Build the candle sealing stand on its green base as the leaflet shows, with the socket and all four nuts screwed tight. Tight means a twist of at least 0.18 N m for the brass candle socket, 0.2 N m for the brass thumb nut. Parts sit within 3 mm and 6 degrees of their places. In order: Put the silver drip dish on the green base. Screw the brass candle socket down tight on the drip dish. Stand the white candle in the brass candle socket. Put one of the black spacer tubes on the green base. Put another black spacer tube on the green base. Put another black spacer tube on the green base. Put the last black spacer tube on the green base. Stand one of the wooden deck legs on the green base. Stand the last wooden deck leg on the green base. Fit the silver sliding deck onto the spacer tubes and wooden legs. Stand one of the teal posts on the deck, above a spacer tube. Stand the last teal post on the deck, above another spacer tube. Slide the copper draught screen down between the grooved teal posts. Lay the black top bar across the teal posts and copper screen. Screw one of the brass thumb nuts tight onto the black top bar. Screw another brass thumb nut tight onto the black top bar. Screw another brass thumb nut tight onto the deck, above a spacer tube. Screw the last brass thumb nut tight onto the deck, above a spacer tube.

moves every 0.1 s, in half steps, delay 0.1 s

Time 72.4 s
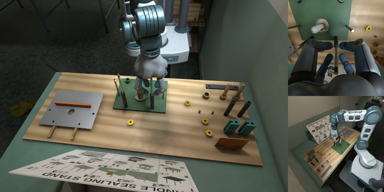C552 R499617356500600499561499421034t500474658i526500657m500527658r474500657e484539426

R508392500e503500500
R543430496e513500485
R581476490e529502470
R607510485
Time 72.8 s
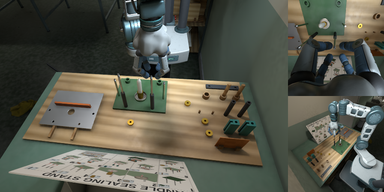C552 R502600355500600499561499420034t500474658i526500657m500527658r473500657e485539426

R612524485
R609530485
R611530486
R612530485
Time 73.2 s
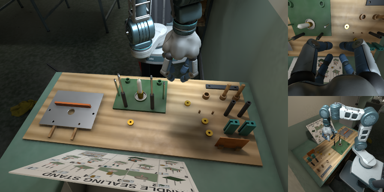C552 R528604352500600500561500420034t500474658i526500657m500527658r473500657e497540416

R611530486
R609530485
R609532485
R611532486
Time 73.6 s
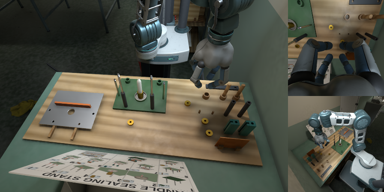C552 R551610349500600500561500421034t500474658i526500657m500527658r473500657e511543407

R611532486
R602538486
R590544487
R554548493
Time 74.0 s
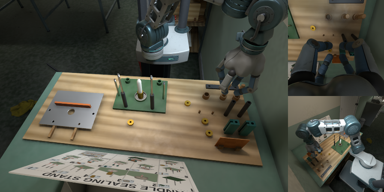C552 R573618346500600501561501421034t500474658i526500657m500527658r473500657e527549399

R520544498
R500528500
hold
hold
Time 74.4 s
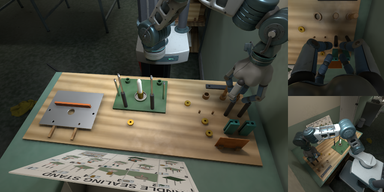C552 R578625346500600500561500420034t500474658i526500657m500527658r473500657e529550398

hold
hold
hold
R500524500
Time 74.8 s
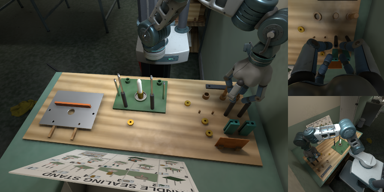C552 R578625346500600500561500421034t500474658i526500657m500527658r473500657e529550398

R499550501
R499558501
R499546501e499514490
R499526501
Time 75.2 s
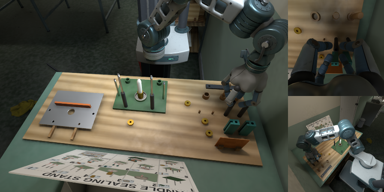C552 R578633346500600500561500421034t500474658i526500657m500527658r473500657e530551397

hold
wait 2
R500500500
Rt500505500i495500500m500495500r504500500
hold
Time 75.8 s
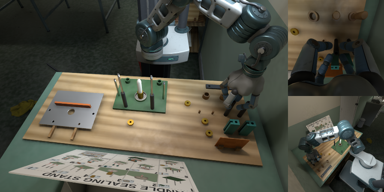C552 R577637346500600500561500421034t500474658i526500657m500527658r474500657e529552396

Rt500505500m500495500r504500500
Rt500505500i495500500m500495500r504500500
Rt500505500i495500500m500495500r504500500
Rt500505500i495500500m500495500r504500500
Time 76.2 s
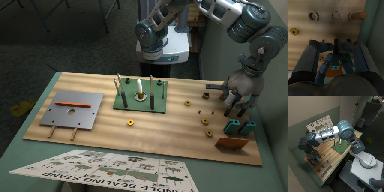C552 R578637346500600500561500421021t500481658i520500657m500520658r479500657e529552396

Rt500505500i495500500m500494500r504500500
Rt500506500i495500500m500494500r504500500
Rt500500499i500500499m500499500r504500501
Ri500500499m500500499r502500500
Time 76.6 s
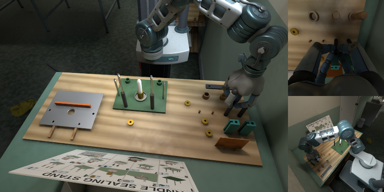C552 R578636346500600500561500421014t500485659i516500658m500517659r482500657e529552396

Rt500507497i491500496m500490495r506500497
Rt500512495i484500493m500483492r511500493
Rr511500493
Rm500484492
Ri487500493r512500494
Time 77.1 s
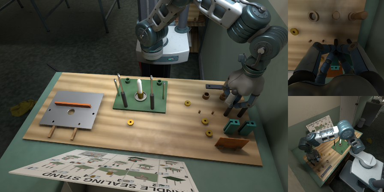C552 R578637346500600500561500421012t500486658i515500657m500516658r484500657e529552396

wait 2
R500472500i486500493m500483491
R497442500t500511495r513500493
R490412501m500482491
R477400505i485500492r514500493
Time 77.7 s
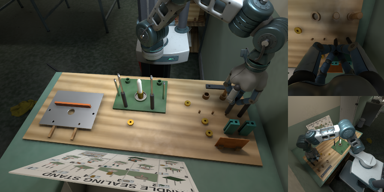C552 R577626346500600500561500421012t500486658i515500657m500516658r484500657e528550398

R453404511500496500500t500512494i483500491m500480489r515500492
R424420519501494501500t500513493i482500490m500479488r517500491
R402446524501494501500
R392466525501494501500
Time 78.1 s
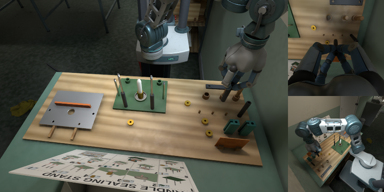C552 R563610349500600500563499423011t500486658i515500657m500516658r484500657e517544405

R387478526501492501500
R387480526501492501500
R389482528501494501500
R386482528501494501500
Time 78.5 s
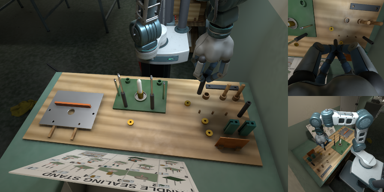C552 R540605355500600499567499426011t500486658i515500657m500516658r484500657e500540416

R386482528501492501500
R387482526500492500500
R389482528500494500500
R387482526501494501500
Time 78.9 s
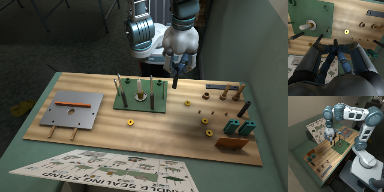C552 R519602359501600499571499429011t500486658i515500657m500516658r484500657e490539424

R387480526501492501500e453498544
R387482526501492501500
R387482526501494501500
R389482528501494501500
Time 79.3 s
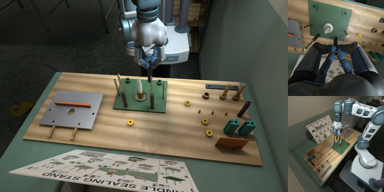C552 R495598365500600500574500433011t500486658i515500657m500516658r484500657e480539435

R390482526500492500500
R387484526500494500500
R392494525500494500500
R403506523500494500500
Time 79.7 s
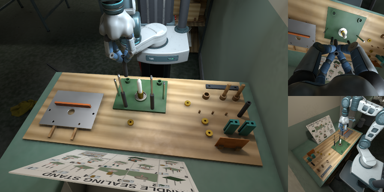C552 R470596371500600500578500437011t500486658i515500657m500516658r484500657e474539443

R434524515
R469534508
R493526501501500501500
hold
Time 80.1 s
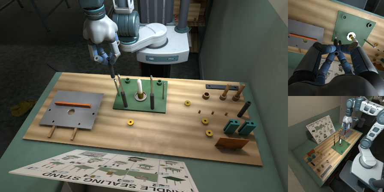C552 R461601374501600500579499439011t500486658i515500657m500516658r484500657e472539445

hold
hold
hold
hold
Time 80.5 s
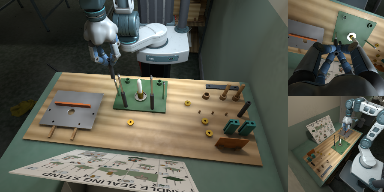C552 R461601373500600500579500439011t500486658i515500657m500516658r484500657e472539445

R503502503
R503506506
R503506509
R500506508
R500508506
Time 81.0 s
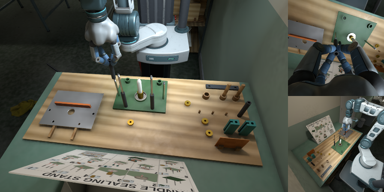C552 R461602374500600500579500439011t500486658i515500657m500516658r484500657e472539446

R501510504t500512494i482501490m501478488r516501491
R501510501i482501490m501478488r516501491
R500510500i482501490m501478488r516501491
R500510500i482501490m501478488r516501491
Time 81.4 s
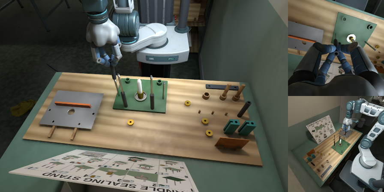C552 R461604375500600500579500439011t500486658i515500657m500516658r484500657e472539447

R500510500i482501490m501478488r516501491
R500510500i482501490m501478488r517501491
R500510500i482501490m501478488r517501491
Ri482501490m501478488r516501491
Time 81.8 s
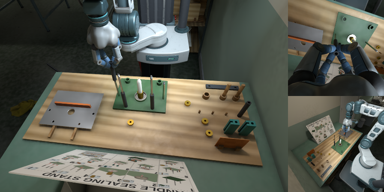C552 R461607375500600500579500439011t500486658i515500657m500516658r484500657e472539446

Ri482502490m501478488r516502491
Ri482502490m501478488r516502491
Ri482502490m501478488r516502491
Ri482502490m501478488r516502491
R497510500i482502490m501478488r517502491
R496530498i482502490m501478488r517502491
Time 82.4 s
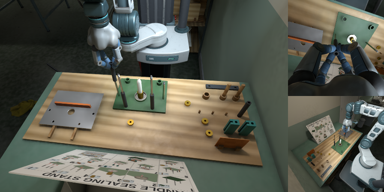C552 R461607375500600500579500439011t500486658i515500657m500516658r484500657e472539447

R496550498i482502490m501478488r516502491
R497562500i482502490m501478488r516502491
R500568500i482502490m501478488r517502491
R500570500i482502490m501478488r517502491
